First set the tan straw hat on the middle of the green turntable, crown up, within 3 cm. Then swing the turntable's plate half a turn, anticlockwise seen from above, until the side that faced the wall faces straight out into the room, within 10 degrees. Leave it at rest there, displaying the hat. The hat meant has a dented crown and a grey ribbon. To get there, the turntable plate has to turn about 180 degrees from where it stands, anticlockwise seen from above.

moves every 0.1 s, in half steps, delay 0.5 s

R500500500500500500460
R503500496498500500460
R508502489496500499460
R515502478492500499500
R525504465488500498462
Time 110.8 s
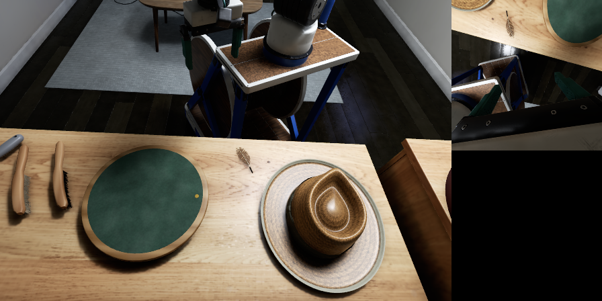C556 R496587373500600500411500454110

R536506451480500497500
R544506436475500494500
R552506423471502494500
R559506416466504495500
R564502413464508495500
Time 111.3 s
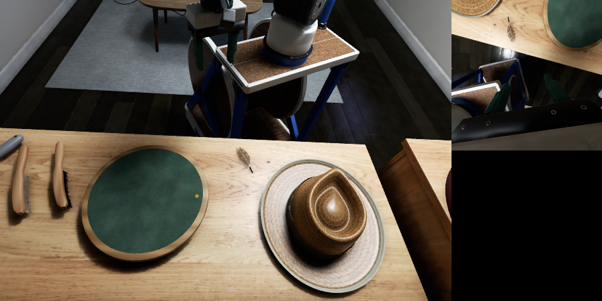C556 R498588370501600496411499454070

R566500413467510493500
R566500413468510495500
R565498415468512495500
R567498417470516496500
R569500419472520498500
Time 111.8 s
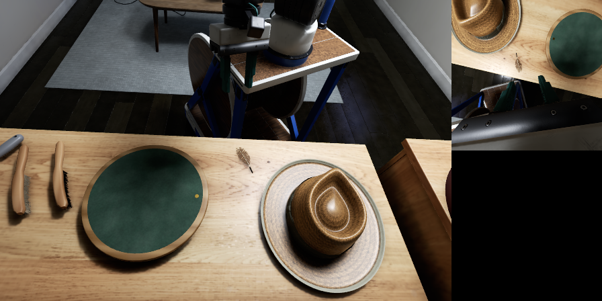C556 R512590350504595470410491458047

R570502426476520500500
R569504432482522501500
R568504436486524500500
R567506445490524500500
R565510455493524503500
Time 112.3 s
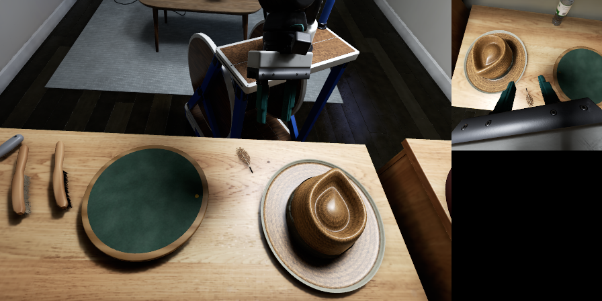C556 R530590326502583444405484473047

R573516458499528506500
R579524461503532505500
R583530470507532505500
R584532478512532504500
R581532486514530502500
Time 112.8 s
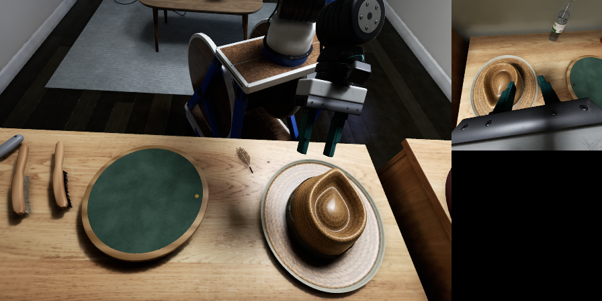C556 R549592309487574434402481498047

R574530489514526502500
R562524493512520502500
R549518495510514500500
R533512497506510499500
R521508497504506499500
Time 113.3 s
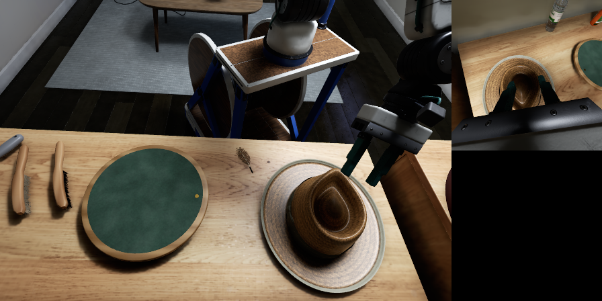C556 R571600301465577446407475525047

hold
hold
R500500500
hold
hold
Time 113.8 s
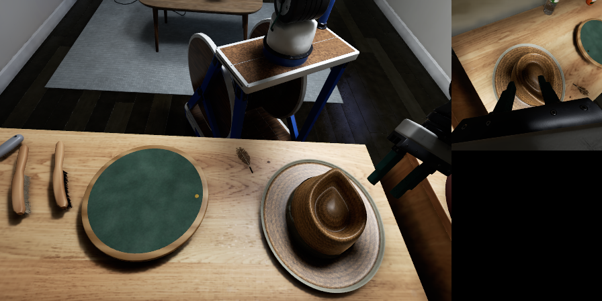C556 R585605299457581460412471537047

R498506498498498502500
R497514491493496503500
R496526483487494506500
R494536475483494507497
R492548471480492509500
R492552471478490509496
R495548477483490506500
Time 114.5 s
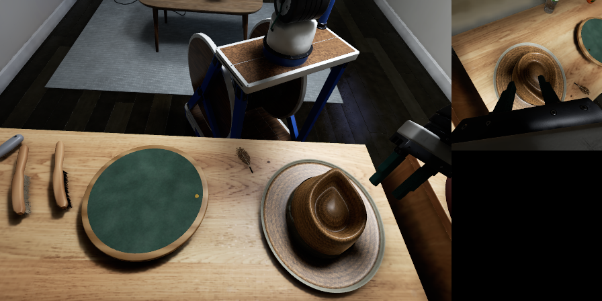C556 R585606299457581460412471536047

R496542483490494502497
R494538489
R493536491498500502497
R495528493
R497522495500500500497
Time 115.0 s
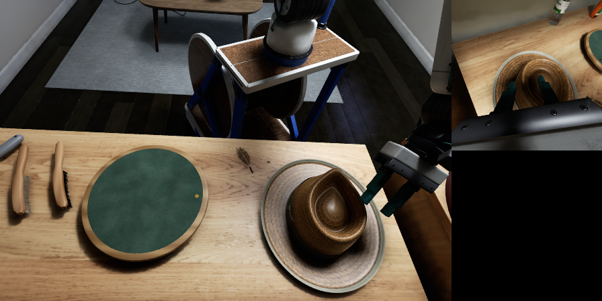C556 R584617292455570445411470535043

hold
R500502500500500500497
hold
R500500500500500500497
hold
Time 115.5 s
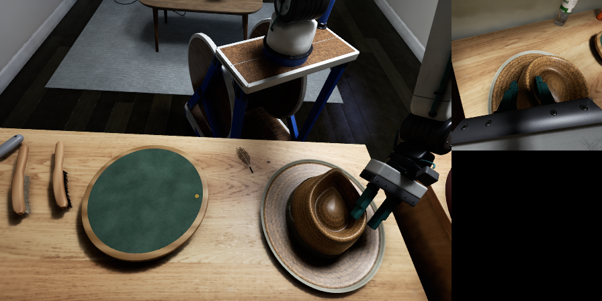C556 R582627289455566440411470534037

hold
R500498500
R498492502
R494484501
R488468502
R484452502500500500497
R475440502500500500496
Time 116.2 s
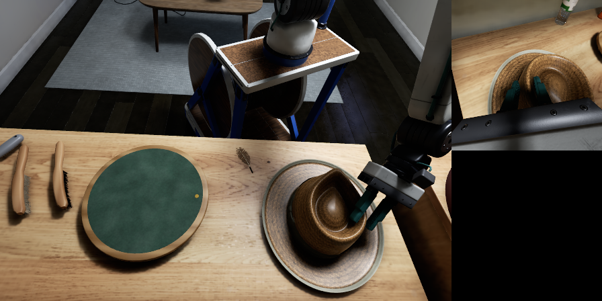C556 R582628288455566440411471534030

R467436503500500500508
R449444504
R428460505500500502497
R410480507
R402494507
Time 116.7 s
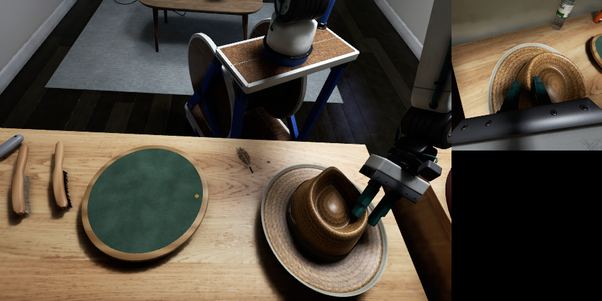C556 R579620289455566440411471534029

R395502510
R395502510500500500497
R396500508
R396500508500500500497
R396502508
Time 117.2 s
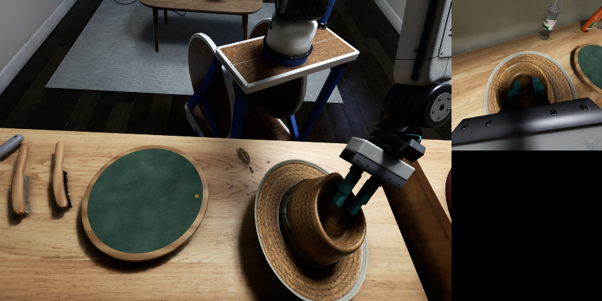C556 R560609290455566440411471534023

R396502508500500500497
R396502508
R395502510500502502497
R395502510
R396500508500500500497
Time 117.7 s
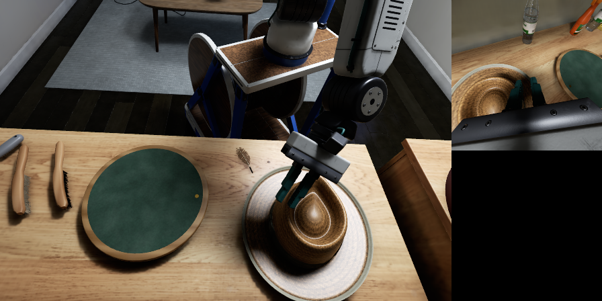C556 R531610293456566440411471534017

R396500508
R396500508500500500497
R402502507
R410500507
R428500507
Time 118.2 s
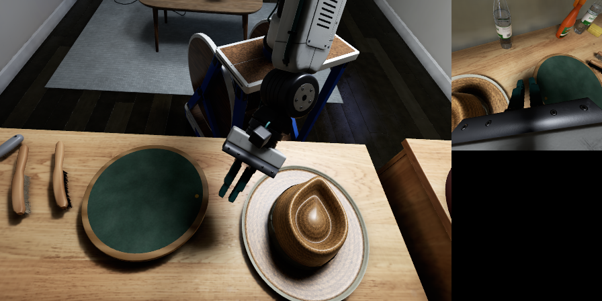C556 R502610295455566440411471534007

R445500506
R461500502
R477500503
R490500502
hold
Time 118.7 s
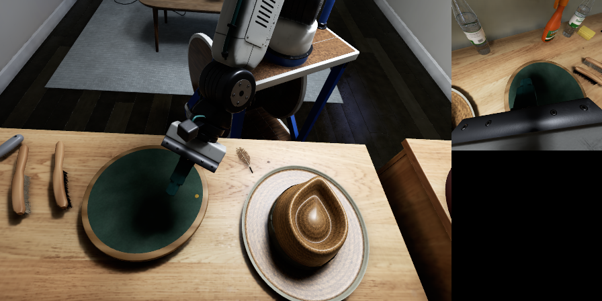C556 R475611297456567440410471534000

hold
hold
R508498499500500500540
R519498497500500500540
R535498497500500500540
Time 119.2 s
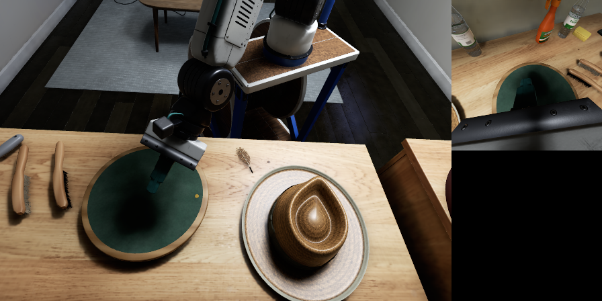C556 R468611298455566440411471534000

R551498496500498500540
R570496494498498500540
R584494492
R598496493500500502500
R604494492
R604494492502502502500
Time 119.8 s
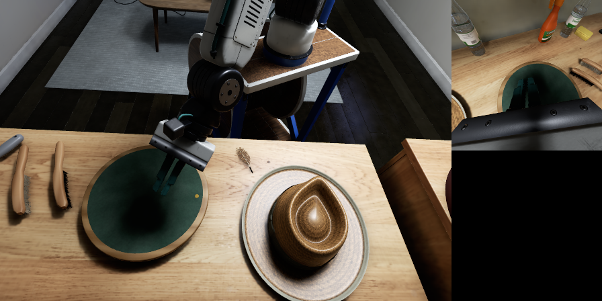C556 R473610297456567440411471534023

R604496492504504503500
R604496492506504501500
R604496492506506501500
R604496492506506499500
R604498494509506497500
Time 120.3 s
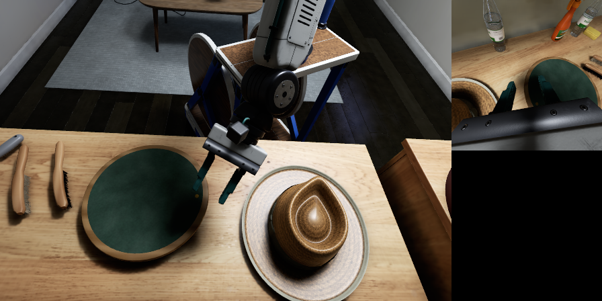C556 R499609295455566439411470534047

R604496494510506498500
R606498494511504496500
R606498494511504494500
R604498494511504492500
R600498493511502492500
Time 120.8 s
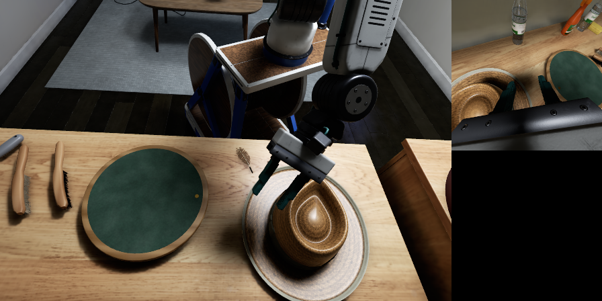C556 R528608293451568446413467537047

R592498494509500491500
R578498496507500491500
R559498497505498493500
R539500496
R523500497502500498500
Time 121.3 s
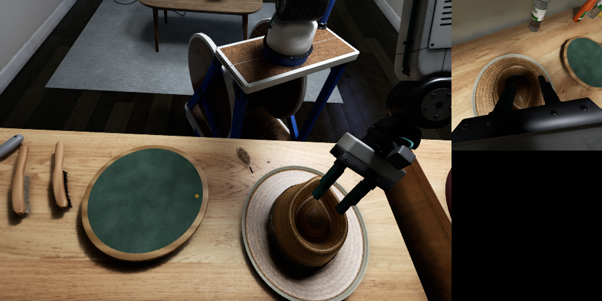C556 R557607291453576455413467537047

R510500500502500498500
hold
hold
hold
R496504497496498501500
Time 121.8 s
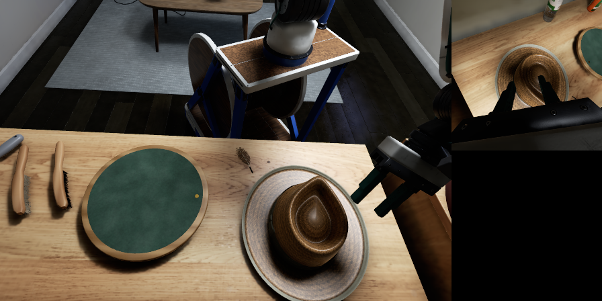C556 R574607290457580459411470534047

R495510493493498503500
R492522489487496504500
R488532484483494506497
R485542481479494507500
R485548480478492509500
R488546484483494506500
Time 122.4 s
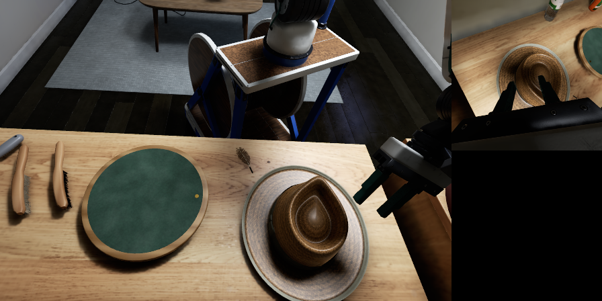C556 R575607290458580458411471534047

R492540489490496502497
R493536491
R493536491498498502497
R495528493
R499520496500500500497
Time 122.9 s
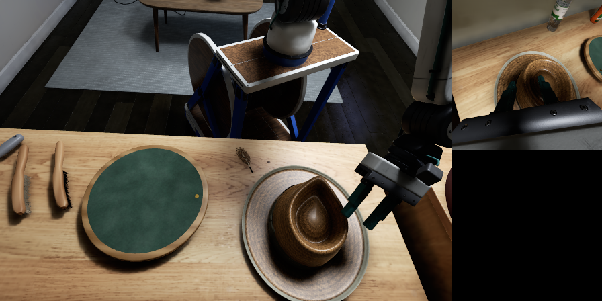C556 R571617285456570444411471534044

R500508500
R500502500500500500497
hold
R500500500500500500497
hold
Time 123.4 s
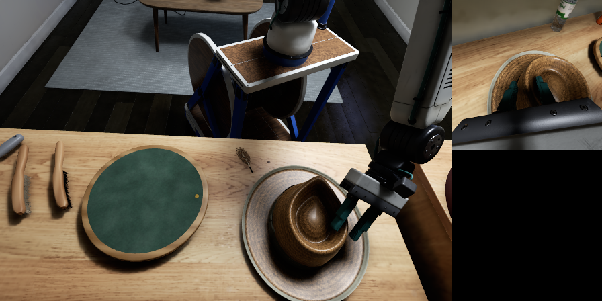C556 R569627282456566439410471533038

R500500502500500500497
hold
hold
R500498500
hold
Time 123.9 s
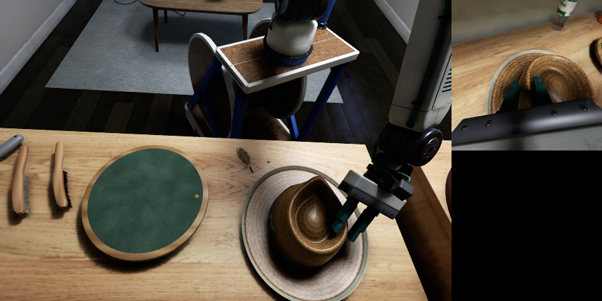C556 R569628282456566439410471534030

R500496500
hold
R500498500500500500497
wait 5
R498492502
R494482501
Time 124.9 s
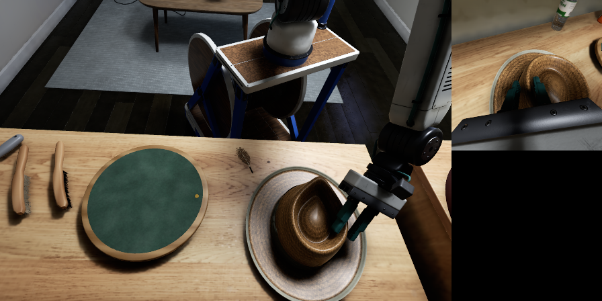C556 R569628282456566439410471534028

R490466502
R485452504
R475440504500500502497
R465436505
R446446508
R427464511
R411484513500502500497
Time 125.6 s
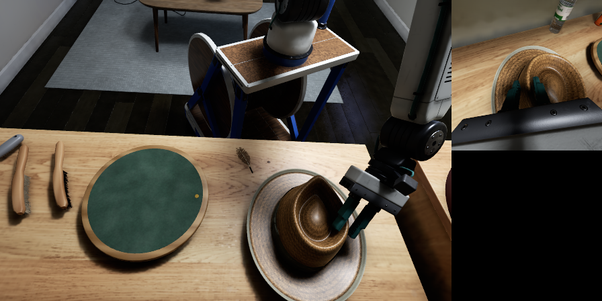C556 R568622283456566439410471533027

R401496515
R396500517
R396500517
R396502517
R396502517
